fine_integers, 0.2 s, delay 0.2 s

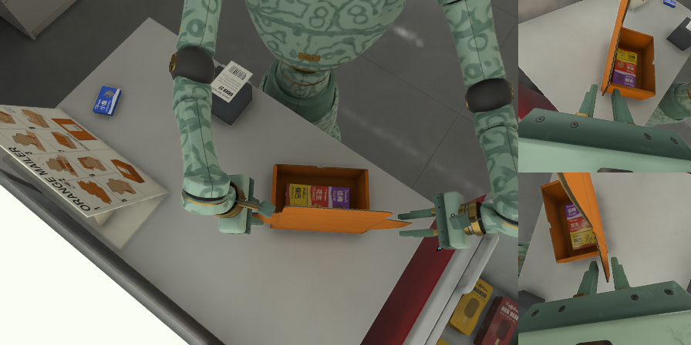R 606 -58 180, -7 43 -90, 99 11 -2, 24. L 567 270 157, 10 -72 -69, -99 -14 0, 27. Base. Camera 771 -34 970, -31 -5 -95, -18 98 1
60609,-5792,18015,-18505,-20523,-3995,2399,56696,27031,15685,18785,-16302,8084,2680,0,0,0

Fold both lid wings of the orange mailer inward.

60573,-5787,18063,-18506,-20522,-3999,1799,56669,26991,15723,18788,-16293,8077,2080,5,1,-1
